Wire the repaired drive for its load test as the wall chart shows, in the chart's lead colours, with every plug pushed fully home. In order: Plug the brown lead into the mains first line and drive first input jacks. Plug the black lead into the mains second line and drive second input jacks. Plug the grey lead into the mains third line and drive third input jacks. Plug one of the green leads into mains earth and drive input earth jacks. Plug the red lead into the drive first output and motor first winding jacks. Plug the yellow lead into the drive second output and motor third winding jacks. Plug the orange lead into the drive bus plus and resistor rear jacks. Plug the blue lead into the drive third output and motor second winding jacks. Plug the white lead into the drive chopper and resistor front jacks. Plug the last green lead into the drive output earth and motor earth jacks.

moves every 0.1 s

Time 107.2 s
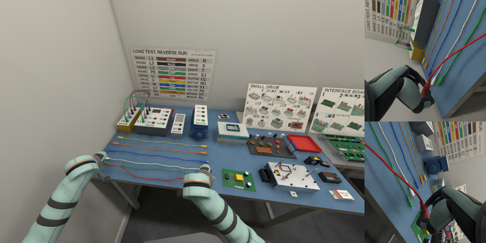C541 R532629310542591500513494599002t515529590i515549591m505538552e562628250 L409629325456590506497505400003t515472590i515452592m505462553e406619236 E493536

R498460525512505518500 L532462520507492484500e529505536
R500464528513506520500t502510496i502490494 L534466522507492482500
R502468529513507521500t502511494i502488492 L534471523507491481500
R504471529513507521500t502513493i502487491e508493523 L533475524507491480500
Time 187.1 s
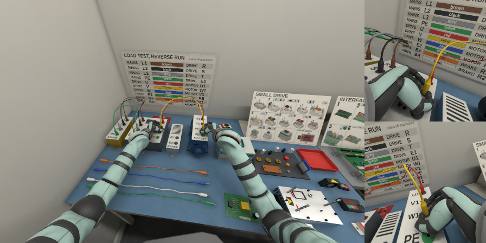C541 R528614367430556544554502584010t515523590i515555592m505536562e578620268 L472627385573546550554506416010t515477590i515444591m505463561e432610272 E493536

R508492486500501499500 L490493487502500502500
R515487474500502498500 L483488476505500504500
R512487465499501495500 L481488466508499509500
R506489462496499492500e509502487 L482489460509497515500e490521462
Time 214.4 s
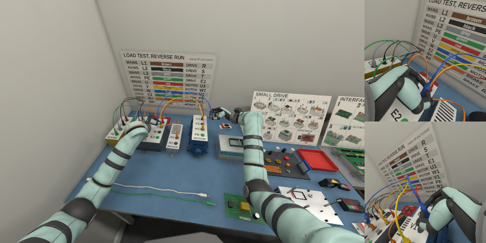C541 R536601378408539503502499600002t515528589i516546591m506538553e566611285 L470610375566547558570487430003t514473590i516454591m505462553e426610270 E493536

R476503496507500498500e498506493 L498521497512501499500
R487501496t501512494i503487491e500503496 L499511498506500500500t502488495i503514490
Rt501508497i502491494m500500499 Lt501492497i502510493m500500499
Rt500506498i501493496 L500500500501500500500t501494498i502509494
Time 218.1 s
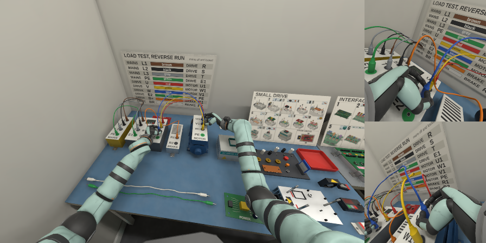C541 R529609378408539504502495600002t515528589i516547591m506538553e568614282 L470623376567537564570496428003t513473589i516454591m505462553e428615264 E493536

R500506500 L500505500497500503500
R500507499 L499507500
R500509500500500499500 L499509500
R500512501 L498512500
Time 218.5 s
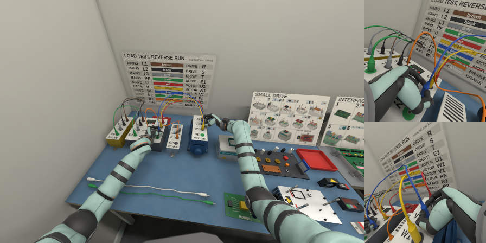C541 R529612379408540505503494600002t516528589i516547591m506538553e567615282 L471625377567540563570496428002t514472589i516454591m505462553e428615265 E493536

R500512501e504501499 L498513501t502481490
R500512501e508500499 L498512501t504480488i505520485
R500513502e506501499 L498513501
hold
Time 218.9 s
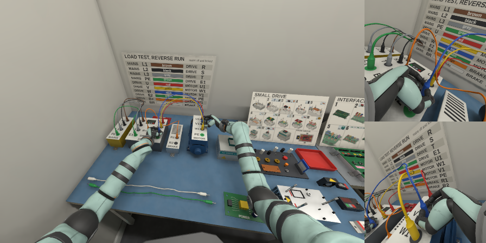C541 R529614380409540506503493600001t519529588i516547591m506538553e569614284 L471627378567540563570497428001t517472588i516454591m505462553e429615267 E493536

R500508502t499512494i503487492 L497507501t500488494i503513491
R501500500t499502499i500498499 L498500500t498498500i500503499
R501496500t499499500i500501500 L498496499t498501500i500500499
Rt500499500i500501500 Lt498502500i500500499
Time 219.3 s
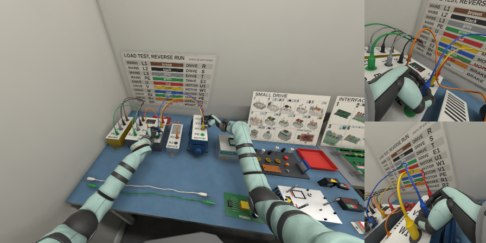C541 R529613378409541505503494600003t519527589i515547591m506538553e570614281 L471626376566541562570496428003t517472589i515452592m505462553e428615265 E493536

R500497499t500498499i500502499 L499497499t499502500i501499499
Ri500502500 Lt499503500i500499499
Rt499498499i500502499 Lt499505501i500493499m500501502
Lt498506501i499492499m500501505
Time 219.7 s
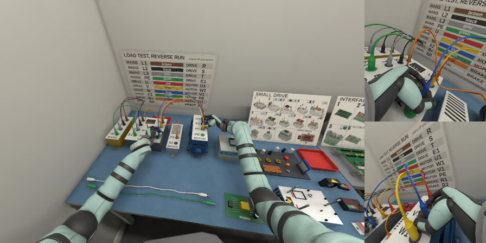C541 R529613378409540505503494600005t519525588i515548591m506538553e571615280 L470626375566541563570496429008t516476589i515450591m505462553e428615264 E493536

Ri500503500 Lt498504501i499494500
Lt499500501m500500505
Lt500497501m500500505
hold
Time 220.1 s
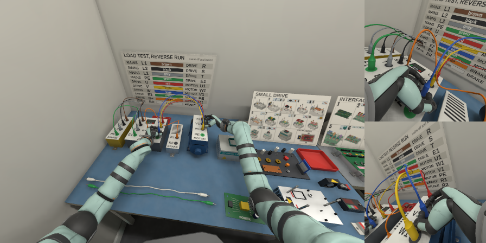C541 R529613378409540505503494600006t518525588i515550590m506538553e571615280 L470626375566541563570496429013t514479590i515444591m505463558e428616264 E493536

Ri499502501 Lm500501503
Li500501500
hold
R503496497t499496501i499508501m500499503 L497497494500499501500
R514490490t497495502i498509501m500499506 L491492481499497503500e492505488
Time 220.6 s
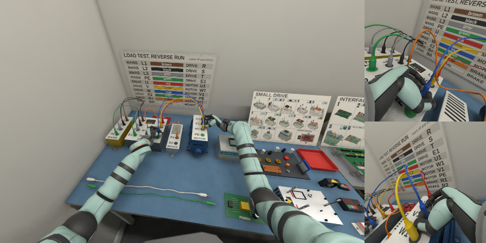C541 R529613377409540505503494600007t518525588i515550591m506538553e571615280 L470626375566541563570496429010t515477590i515444591m505464562e428616263 E493536

R522485480501501498500t497497502i499506500m500498506 L486487468496496504500
R520484467503503495500t498501502i500501500m500499506 L486484457490497507500
R514488458505504492500i500498500m500500504 L486484452484499509500
R507494458505503488500e509515466 L482484455480505508500
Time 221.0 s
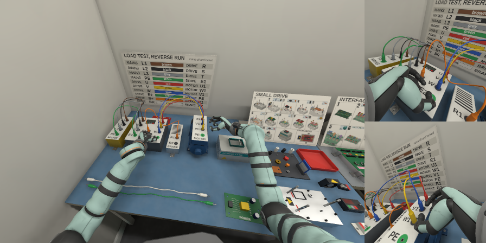C541 R538607365412547511507490599012t515522591i514557592m506536560e579619269 L464621358558556559574494433010t515477590i515445591m505464562e423620253 E493536

R501500462505503486500m500501502 L478484461477510507500
R498503465505503485500 L477484464476513506500e480489509
R498503466505503485500 L476485467476514506500e480486513
R497504466504502484500 L475486468477515506500e479483515
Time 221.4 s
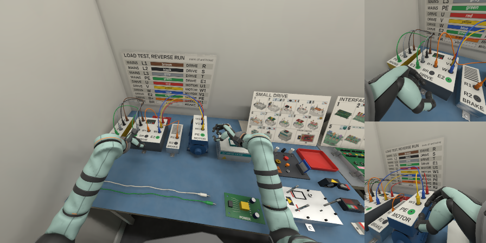C541 R539609349426564520509480598011t515523591i514556592m506537562e580624256 L454615341559576526563476427010t515477590i515445591m505464562e415616255 E493536

R496506466503502482500 L473487471479516508500
R495507467501504479500 L468491475482517511500
R494508470499504477500e490504485 L465495480485519514500
R492510473497505476500e486504493 L462499487490520516500
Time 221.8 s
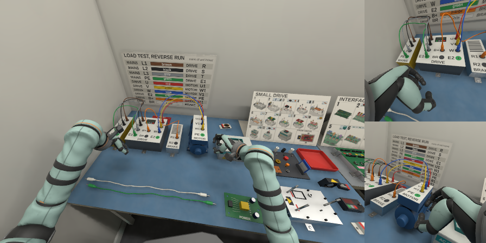C541 R538612337446580525508475597011t515523591i514556592m506537562e578627246 L442612330550586494551465422010t515477590i515445591m505464562e402607259 E493536

R491511477494505475500e488503501 L461504493496521517500e485491497
R492511481493505476500e493500511 L463508498501521517500e497502493
R493511484492506477500e490499515 L465510503504520517500e502507491
R493512487491506477500e486499518 L466512506506519517500e503509489
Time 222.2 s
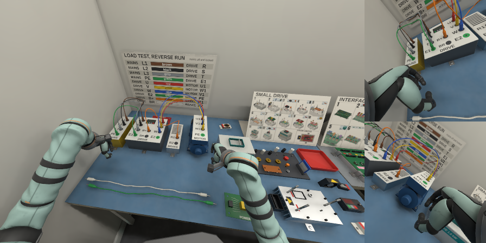C541 R536619327485597519508482598011t515523591i514556592m506537562e574627249 L423616328519596479530474408010t515477590i515445591m505464562e399606256 E493536

R492512489491506478500e485498521 L467513508508519518500
R491513490491506478500e479499516 L468515509509519518500
R492515491491506478500e472500508 L469518508508519518500
R491517492491505479500 L470520508508518519500
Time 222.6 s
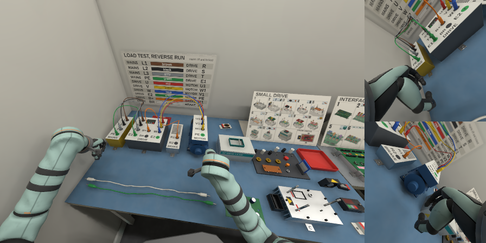C541 R533625322520598506513491599011t515523591i514556592m506537562e565627254 L407624332488599489507490401010t515477590i515445591m505464562e397608249 E493536

R492520493492504480500 L473523507508516520500
R492524495493503482500 L477527506507513521500
R493525497494502485500 L485528505506510520500
R495522499495500491500 L493525503505506515500
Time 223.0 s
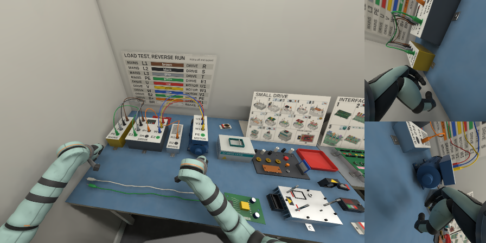C541 R530636320547588494517498599011t515523591i514556592m506537562e557627255 L396635336458591503488498401010t515477590i515445591m505464562e394609242 E493536

R498516500497499496500 L499518501504502510500
R500507499 L502507500502500505500
R501501499500500500500 L502501499
hold
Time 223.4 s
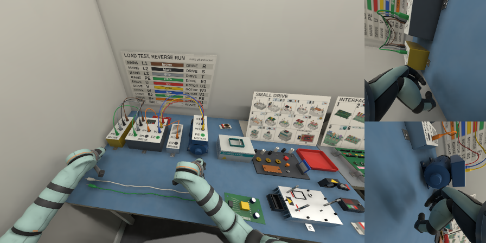C541 R529640320550586492516500599011t515523591i514556592m506537562e557627255 L395640336450586507486500401010t515477590i515445591m505464562e395610240 E493536

hold
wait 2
L501498500
R502499500 L502498500
hold
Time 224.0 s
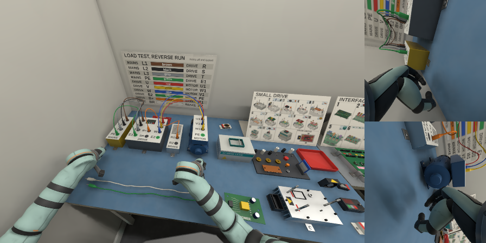C541 R529640320550586492516500599011t515523591i514556592m506537562e557627255 L395641336450586507486500401010t515477590i515445591m505464562e395610240 E493536

hold
hold
B493502500
B479505500
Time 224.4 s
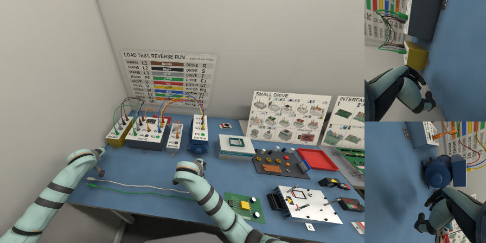C542 R529641319550586492516500599011t515523591i514556592m506537562e557627254 L395641335450586506486499401010t515477590i515445591m505464562e395610239 E493536

B465508500
B458510501
B459509501
B468507500
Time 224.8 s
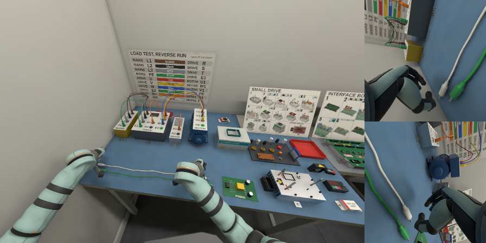C541 R530639321550586493516499599011t515523591i514556592m506537562e558627259 L395640337450586508486501401010t515477590i515445591m505464562e396611244 E493536

B484504500
hold
hold
hold
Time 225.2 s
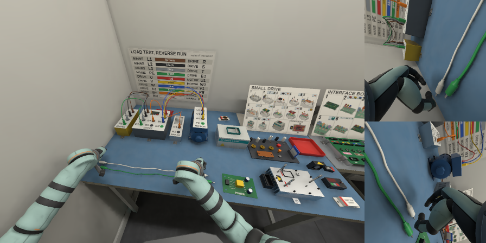C541 R530641320550586492516500599011t515523591i514556592m506537562e557627254 L395641336450586506486499401010t515477590i515445591m505464562e395610239 E493536

hold
hold
hold
hold
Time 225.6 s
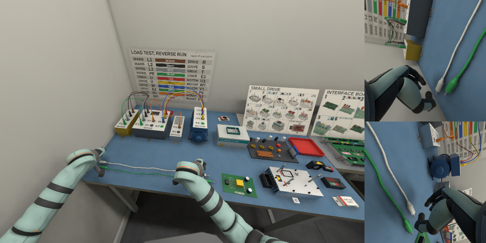C541 R529640320550586492516499599011t515523591i514556592m506537562e557627256 L395640337450586507486500401010t515477590i515445591m505464562e395610241 E493536

hold
hold
R501504499 L501503499
R501510498 L501509499
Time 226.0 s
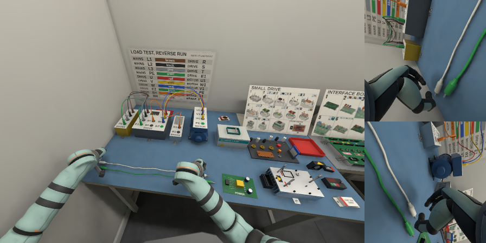C541 R529641320550586492516500599011t515523591i514556592m506537562e557627255 L395642336450586507486500401010t515477590i515445591m505464562e395610240 E493536

R501514499 L501514500
R501516500 L501516500
R501514500 L501513500
R501510499500500501500 L501509500
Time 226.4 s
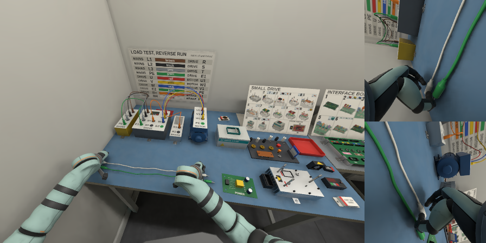C541 R530649320550586492516500599011t515523591i514556592m506537562e560627255 L395649337450586507487500401010t515477590i515445591m505464562e397612239 E493536

R501505499 L501505499
R501503499 L501503499
hold
hold
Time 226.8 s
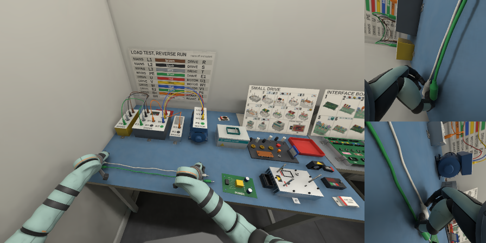C541 R529650321550586492516500599011t515523590i514556592m506537562e561627256 L395650337450586507487500401009t513476590i515445591m505464562e397612240 E493536

Lt502501501i500500501
Rt499500500i500499500
Li500499501
hold
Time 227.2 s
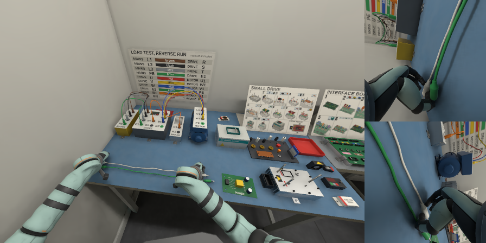C541 R529650321550586492516500599010t514524590i514556591m506537562e561627256 L395650337450586507486500401009t513476590i515445591m505464562e397612240 E493536

hold
Rt500501500i500498500 Lt502499500i500501501
Rt501504500i501495500 Lt501496500i500504501
hold
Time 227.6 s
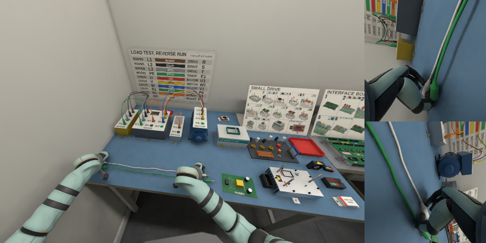C541 R529650321550586492516500599009t514524590i515555591m506537562e561627256 L395650337450586507486500401008t514475590i515445591m505464562e397612240 E493536

Lt501496500i501505500
Ri500496501 Li501505500
Ri500496501 Li501505500
Rt500497501i500496501 Lt500503500i500503500
